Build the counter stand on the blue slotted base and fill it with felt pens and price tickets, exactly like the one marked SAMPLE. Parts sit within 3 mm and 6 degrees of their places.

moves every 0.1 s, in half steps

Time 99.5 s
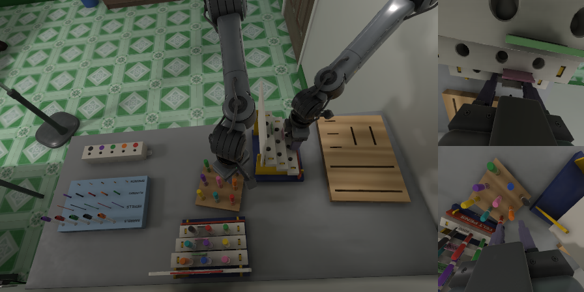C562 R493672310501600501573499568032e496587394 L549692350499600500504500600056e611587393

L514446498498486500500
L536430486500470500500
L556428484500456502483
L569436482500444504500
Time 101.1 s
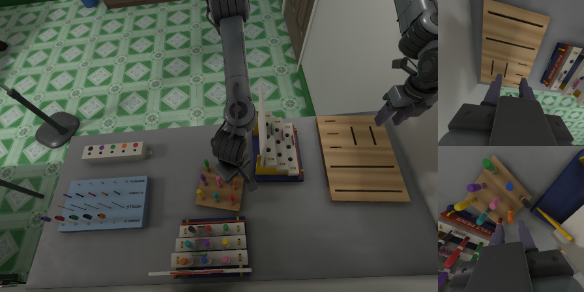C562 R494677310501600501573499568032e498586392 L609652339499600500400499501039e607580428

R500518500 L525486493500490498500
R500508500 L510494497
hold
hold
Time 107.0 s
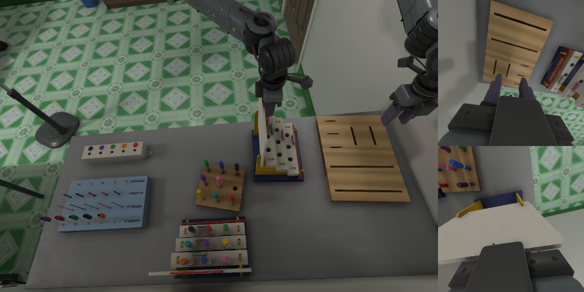C562 R524655357500600500504500600015e462580417 L611651339500600500400500498039e607580427

hold
hold
hold
hold
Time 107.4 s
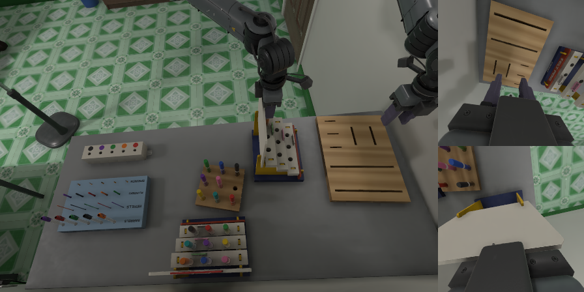C562 R524655357501600500504500600032e462579418 L611651338500600500400500498039e607580427

hold
R500486500
R500460498
R505438491500500502500
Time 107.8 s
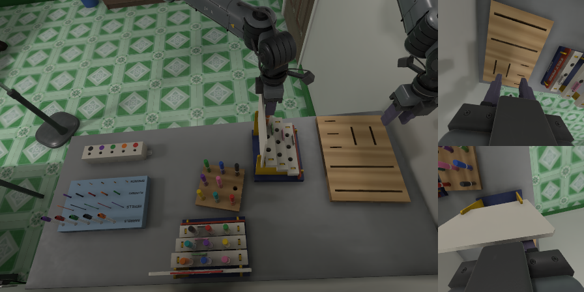C562 R525651357501600500504500600032e460579417 L611651339500600500400500498039e607580427

R515424478
R515420461498500502500
R502424448498500504500
R482438444497500506500e502506464
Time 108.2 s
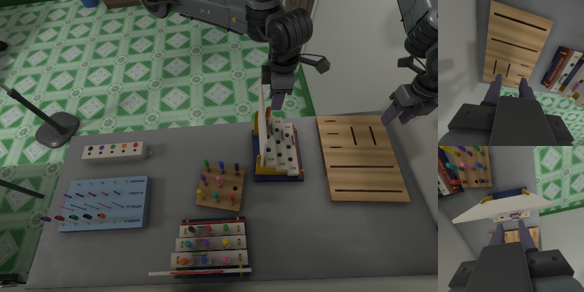C562 R526632347499600498504502600032e455581402 L611651338500600500400500498039e607580427

R464458447498500504500e501500490
R442482463498500504500e490494513
R422506477498500504500e481486538
R415528484498500504500e491486557
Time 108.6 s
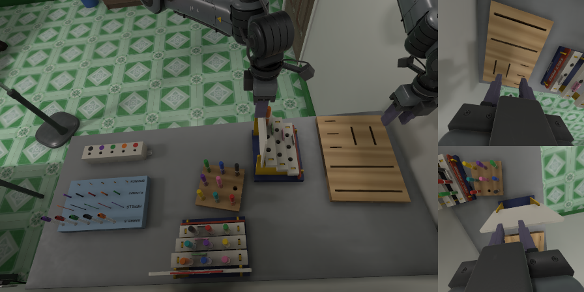C562 R512630340496600496504504600032e454580405 L611651338500600500400500498039e607580427

R417548484e516492566
R430564478
R446578465498500500500
R452584460500500498500
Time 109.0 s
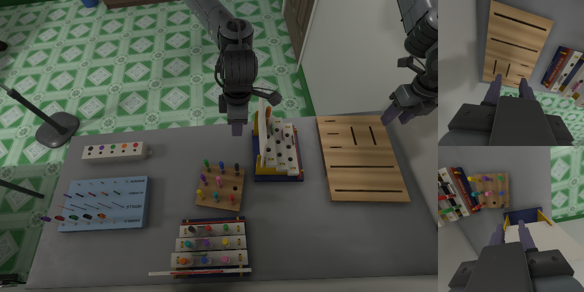C562 R497645334496600496504504600032e466580418 L611651339500600500400500498039e607580427

R452586466502500498500
R448588476502500496500
R445590486502500496500
R457588489502500496500
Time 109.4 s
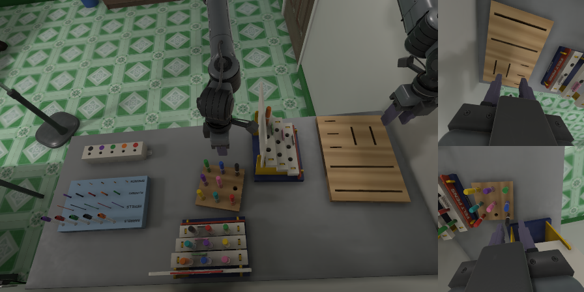C562 R485664329499600499504501600032e489583417 L611651339500600500400500498039e607580427

R474586485502500498500
R490572483e511510459
R495552487500500500500e501506470
R497530494e502504482
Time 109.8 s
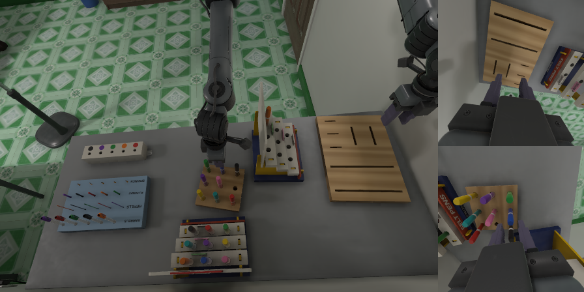C562 R483678327500600501504499600032e494585408 L611651339500600500400500498039e607580427

Re501502492
hold
hold
R500500500
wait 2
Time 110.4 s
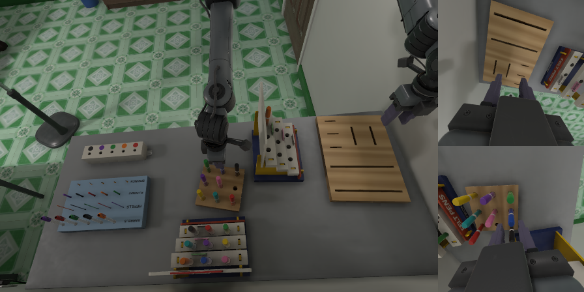C562 R483679326500600500504500600032e494585407 L611651339500600500400500498039e607580427

R500518500500498500500
R502538500
R502540500
R500530500
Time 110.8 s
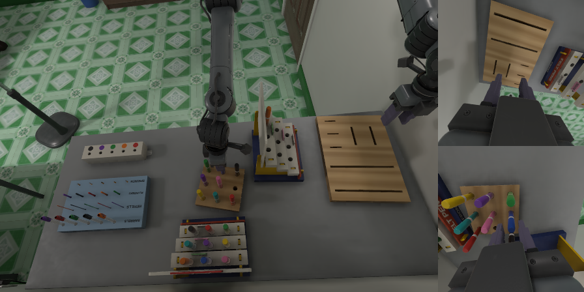C562 R483685326500600500503500600032e494586404 L611651339500600500400500498039e607580427

R500516500
R500506500
hold
R500500500500500498468
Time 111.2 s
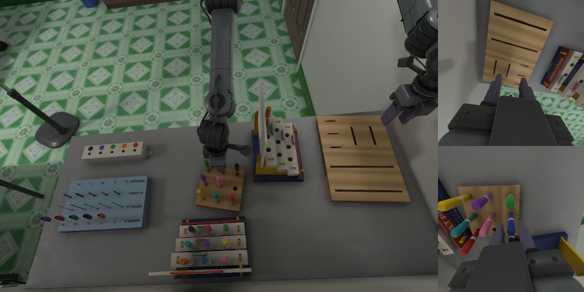C562 R483688326500600500503500600032e494586403 L611651339500600500400500498039e607580427

hold
R500498500500500500500
hold
hold
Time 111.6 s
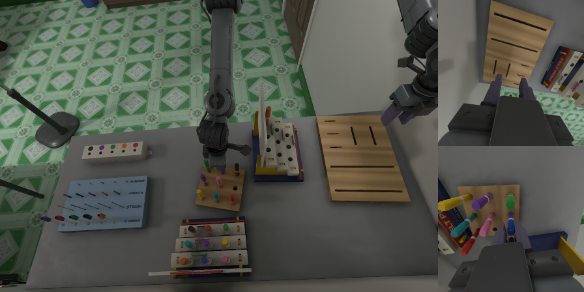C562 R483687326501600500503500600016e495586403 L611651339500600500400500498039e607580427

hold
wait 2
R500498500
R500480500
R500460500
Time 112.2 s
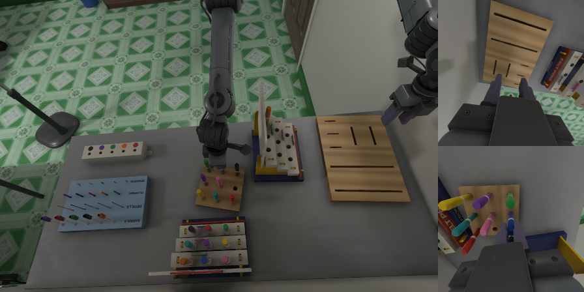C562 R483685326501600500503500600015e495586404 L611651338500600500400500498039e607580427

R500448498
R502442496
R508424487
R515408476502500500500
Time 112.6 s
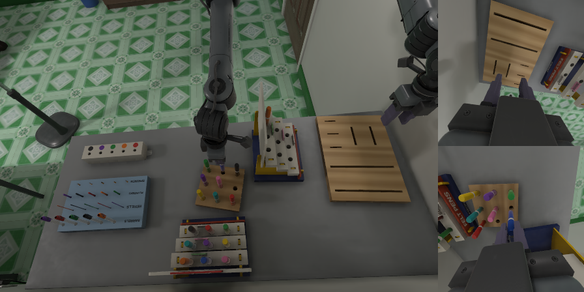C562 R484671325501600500503500600015e493585409 L611651339500600500400500498039e607580427

R529410455
R543422441
R556434436502500498500
R565440439
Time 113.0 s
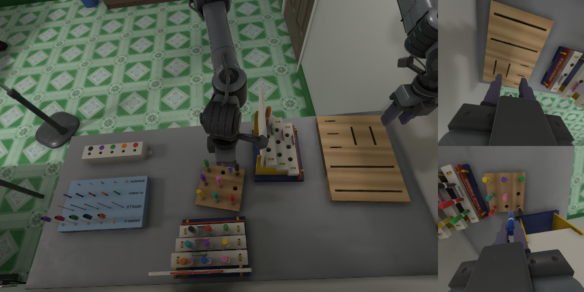C562 R493654314501600501503499600015e486587401 L611651339500600500400500498039e607580427

R580448457502500498500
R589454476
R598466489
R599474497
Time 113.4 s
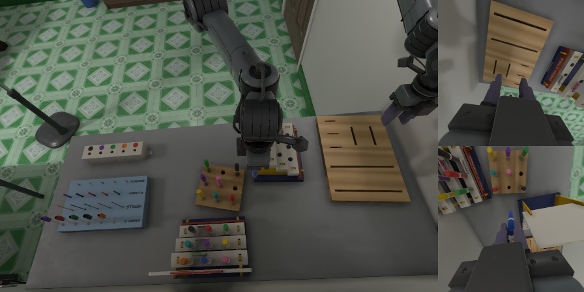C562 R512643307501600502503498600015e483587390 L611651339500600500400500498039e607580427

R585478516
R564480540
R538482569498500500500e472498533
R522484591e452496551
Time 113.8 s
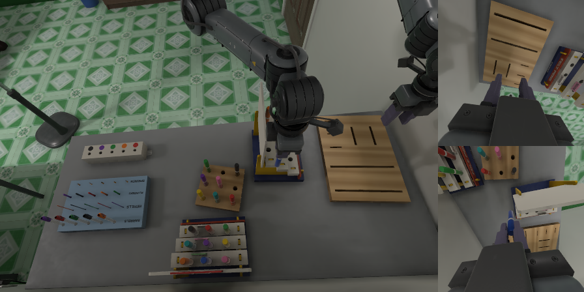C562 R527639315501600501503499600015e480587390 L611651338500600500400500498039e607580427

R506498603e441492560
R494514602500500500500e440486564
R483532591e452484565
R480546572500500500500e470484563
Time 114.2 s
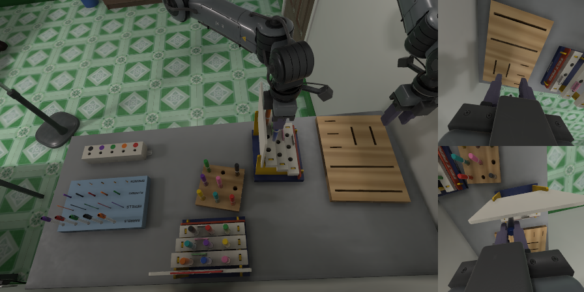C562 R526641337501600501503499600015e468584404 L611651339500600500400500498039e607580427

R485546547e490488549
R489534525e500492530
R495518509e502496514
R498506502e500498504
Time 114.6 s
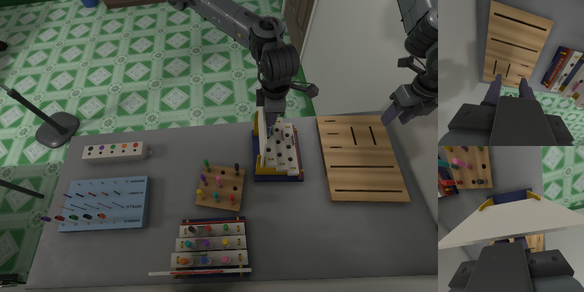C562 R524649345501600501503499600015e467583412 L611651339500600500400500498039e607580427

Re498498500
hold
hold
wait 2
R500506500498500502500
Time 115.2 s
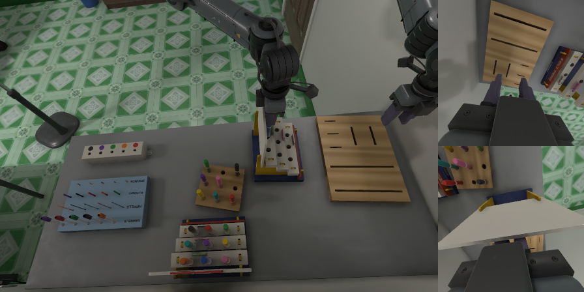C562 R523649344501600501503499600015e467583412 L611651339500600500400500498039e607580427

R502514500
R502516500
R502516502
R500520500
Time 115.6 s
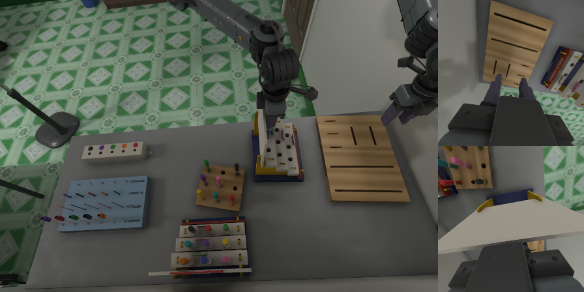C562 R524652345500600500503500600015e468583412 L611651339500600500400500498039e607580427

R498520500
R500514500
hold
hold
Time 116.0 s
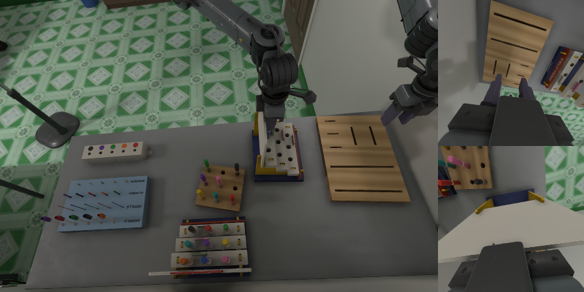C562 R524655344500600500503500600015e470583413 L611651338500600500400500498039e607580427

hold
hold
hold
hold
R500504502500500500517
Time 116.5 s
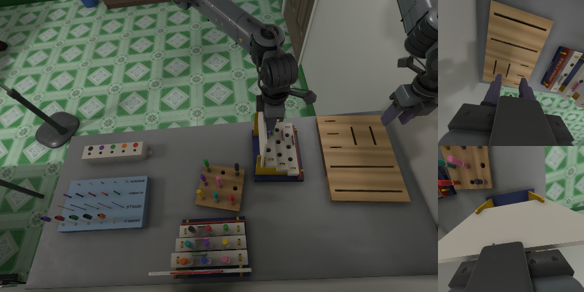C562 R524655344500600500503500600015e470583413 L611651338500600500400500498039e607580427

hold
hold
hold
hold
R500500500
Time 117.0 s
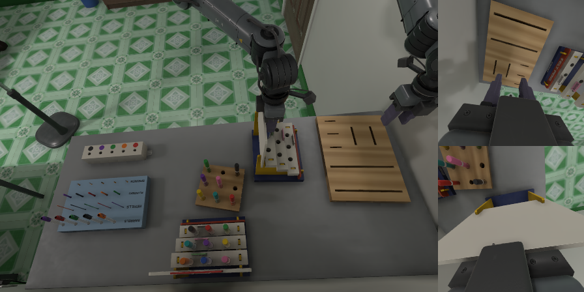C562 R524655345500600500503500600032e470583413 L611651339500600500400500498039e607580427

R500488500
R500468500
R503456488
R512460467
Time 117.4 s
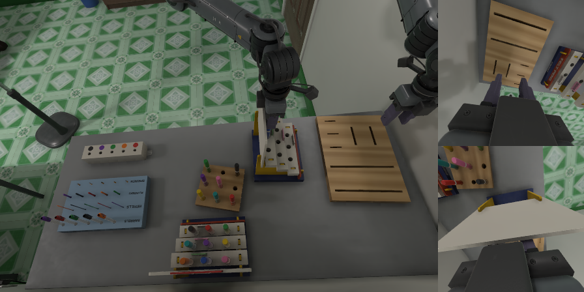C562 R524649344500600500503500600032e467583410 L611651339500600500400500498039e607580427

R521468442
R526474418502500502500
R518486401
R506498394502500504500
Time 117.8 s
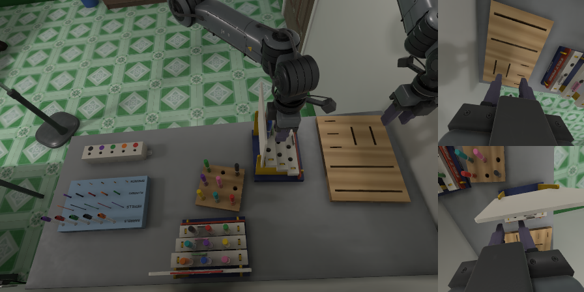C562 R528644327499600500503500600032e475587396 L611651338500600500400500498039e607580427

R492512398
R477524401502500502500
R465534419
R457538441500500502500
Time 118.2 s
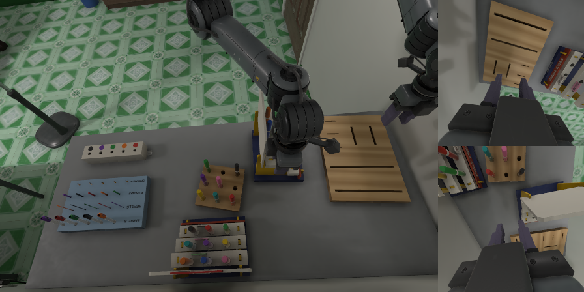C562 R524649305497600502503498600032e486587384 L611651338500600500400500498039e607580427

R441546467
R427552487498500500500
R419558503498500498500
R416562510498500498500
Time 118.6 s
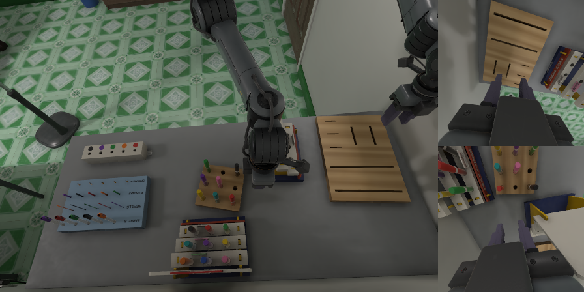C562 R509660301497600502503498600032e489587385 L611651339500600500400500498039e607580427

R418560517496500498500
R416558530496500496500e500500534
R421552539
R425544540
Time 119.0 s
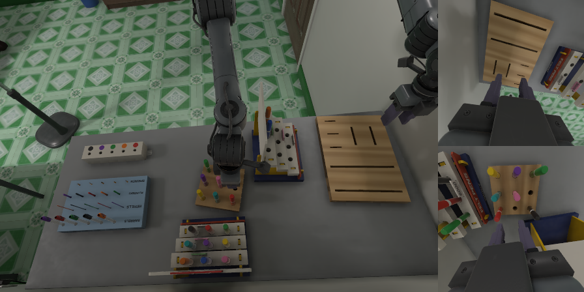C562 R490673307500600501503499600032e489587392 L611651339500600500400500498039e607580427

R442534531
R457522521
R475512511
R489504505500500500500
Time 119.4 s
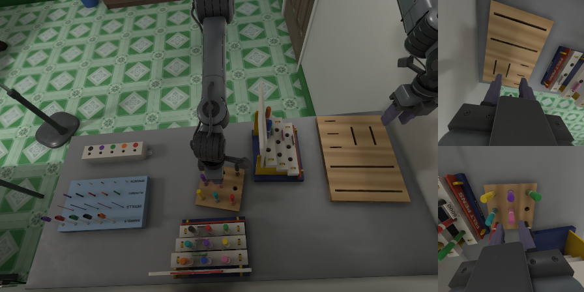C562 R481679313500600500503500600032e489587395 L611651339500600500400500498039e607580427

hold
hold
hold
hold
R500520500
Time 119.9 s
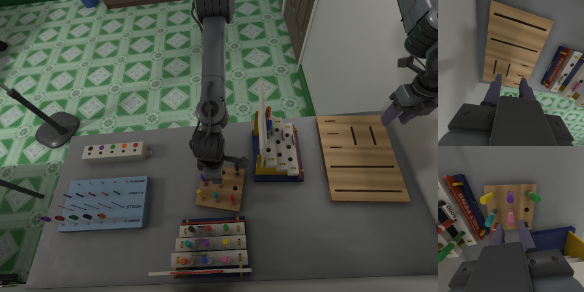C562 R480679313500600500503500600032e489587395 L611651339500600500400500498039e607580427

R502538500500502498500
R502540500
R502532500
R500518500
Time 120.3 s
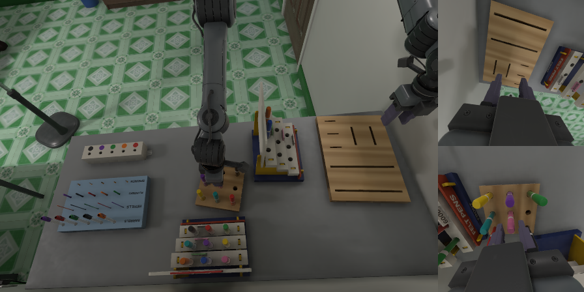C562 R481687313501600500504500600032e489587391 L611651339500600500400500498039e607580427

hold
hold
R500500500500500500468
hold
hold
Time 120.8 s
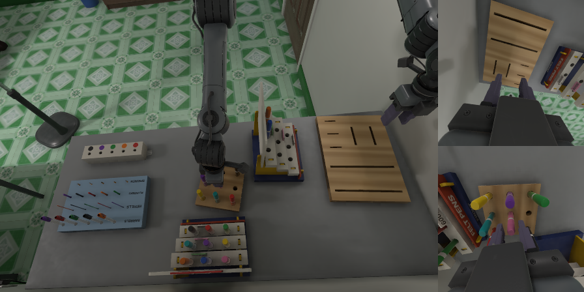C562 R481688313501600500504499600029e489587391 L611651339500600500400500498039e607580427

hold
hold
hold
R500496500
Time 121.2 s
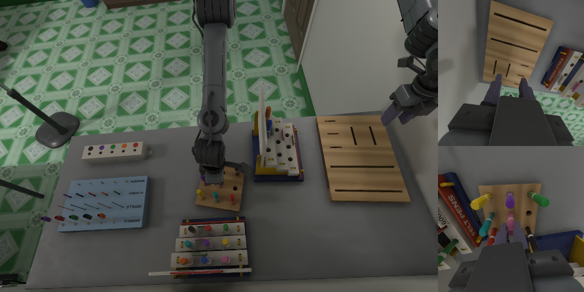C562 R481687313501600500504500600015e489587390 L611651339500600500400500498039e607580427

R500480500
R500462500
R502452500
R508446497
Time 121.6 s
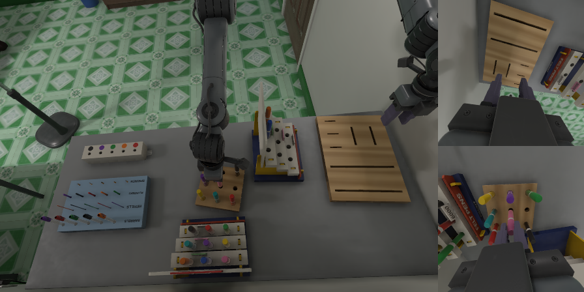C562 R481679313501600500504500600015e490587394 L611651339500600500400500498039e607580427

R525434489
R543422479502498500500
R554420472
R558424467502500500500
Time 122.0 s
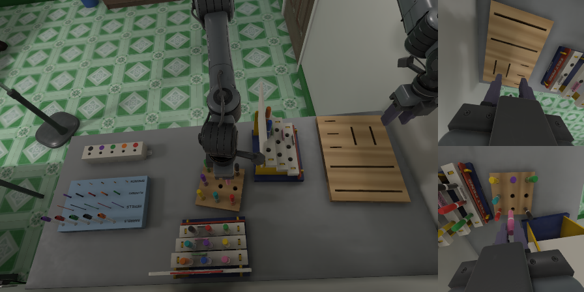C562 R491662308500600501503499600015e488587396 L611651339500600500400500498039e607580427

R571434474502500498500
R582444485502500498500
R593456497502500498500
R595462499
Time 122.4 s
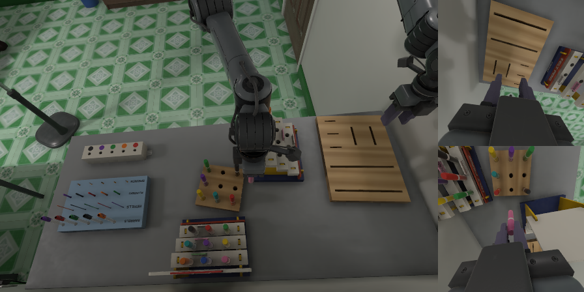C562 R510650305501600502504498600015e487587391 L611651339500600500400500498039e607580427

R590464504
R577464513500500500500
R559466533
R540470553498500500500
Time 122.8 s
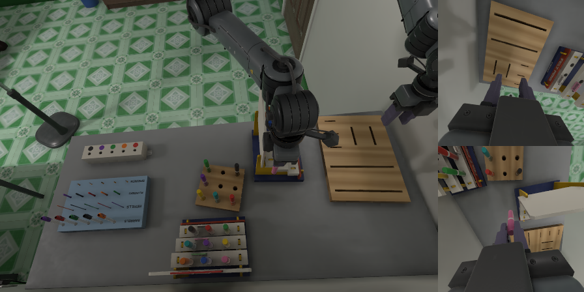C562 R525642310501600502503498600015e485587388 L611651338500600500400500498039e607580427

R520484571
R505502579498500502500
R491522575
R480536566
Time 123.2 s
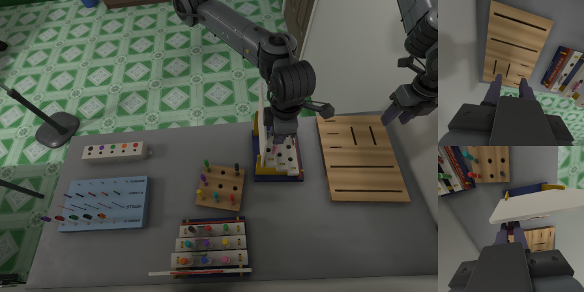C562 R525644327500600500504500600015e475586398 L611651339500600500400500498039e607580427

R483538546
R489530527
R495516509
hold
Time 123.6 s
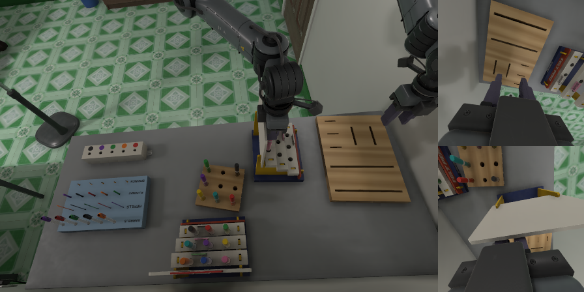C562 R523649332500600500504500600015e474585406 L611651339500600500400500498039e607580427

hold
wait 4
R500506500
R500512500500500498500
R502514500
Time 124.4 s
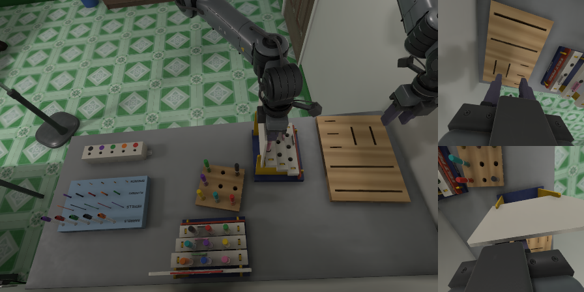C562 R523650332501600501504499600015e476585407 L611651338500600500400500498039e607580427

R502516500
R500520500
R500522500
R500514500
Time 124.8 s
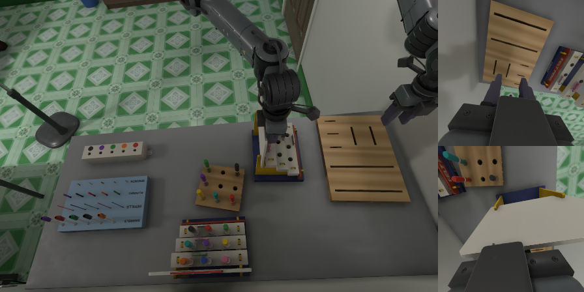C562 R523655332501600500504500600015e478585408 L611651339500600500400500498039e607580427

hold
hold
hold
hold
hold
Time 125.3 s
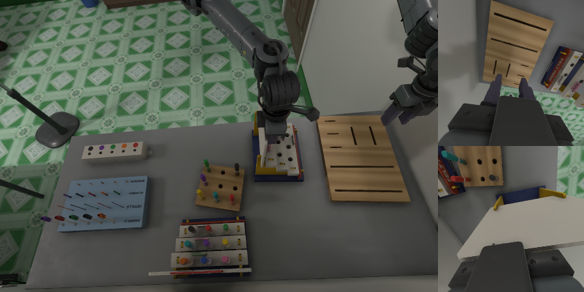C562 R523655332501600500504500600015e479585408 L611651339500600500400500498039e607580427

hold
hold
R500502500500500500517
hold
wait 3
